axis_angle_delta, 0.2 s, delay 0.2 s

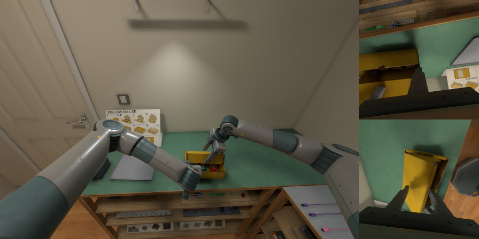R 636 -170 140, 20 26 -94, -98 4 -20, 69. L 600 -49 91, 73 -1 -68, 1 100 0, 0. Base. Camera 143 -5 683, 86 -2 -52, -2 -100 0

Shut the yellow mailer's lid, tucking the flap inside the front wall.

right position: 0.5 0.2 -0.7; rotation: -0.04 0.76 0.65 3.4; gripper: 6.6
left position: 0.0 1.3 -0.6; rotation: -0.71 0.06 -0.70 11.4
base: 0.0 0.0 0.0
